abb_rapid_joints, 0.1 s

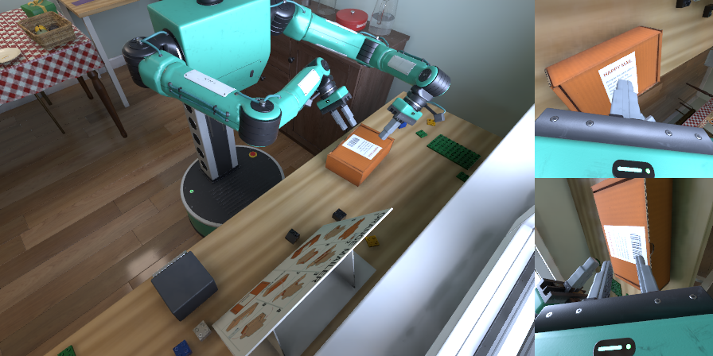R joints 85 -13 -100 100 -143 97 17, 484 222 127, 75 9 -66, -65 -9 -75, 34. L joints 54 48 -45 89 101 -95 18, 597 268 126, -16 -56 -81, -24 -77 59, 0. Torso joints 530. Base. Camera 921 -490 804, -50 40 -77, 64 77 -2
T_ROB_R: MoveAbsJ [84.9,-12.8,-100.5,100.1,-143.4,96.8,16.8], vmax, fine, tool0;
T_ROB_R: g_MoveTo 34.0;
T_ROB_L: MoveAbsJ [54.0,48.1,-44.6,89.4,100.7,-95.3,18.0], vmax, fine, tool0;
T_ROB_L: g_MoveTo 0.0;
Set_torso [529.9];
Set_base [0.0,0.0,0.0];

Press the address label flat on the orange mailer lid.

T_ROB_R: MoveAbsJ [89.4,-13.6,-98.4,103.5,-138.6,99.7,19.0], vmax, fine, tool0;
T_ROB_R: g_MoveTo 52.0;
T_ROB_L: MoveAbsJ [54.9,51.7,-42.9,88.5,103.5,-98.5,15.4], vmax, fine, tool0;
T_ROB_L: g_MoveTo 40.0;
Set_torso [531.3];
Set_base [0.1,-0.1,0.0];
